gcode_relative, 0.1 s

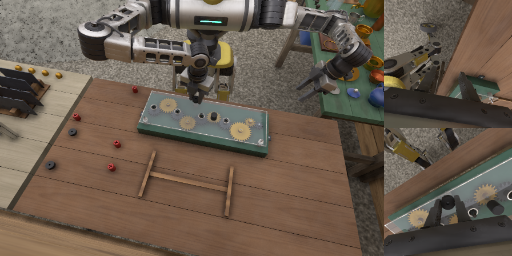R 296 -39 926, -1 0 -100, 44 90 0, 28. L 259 373 947, -3 -37 -93, 100 -9 0, 48. Base. Camera 809 -50 1559, -51 0 -86, -4 100 2

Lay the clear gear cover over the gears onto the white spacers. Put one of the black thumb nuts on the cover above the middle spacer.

T1 G91 G1 X0.0 Y0.0 Z0.0 A0.0 B0.0 C-12.2 S0.0
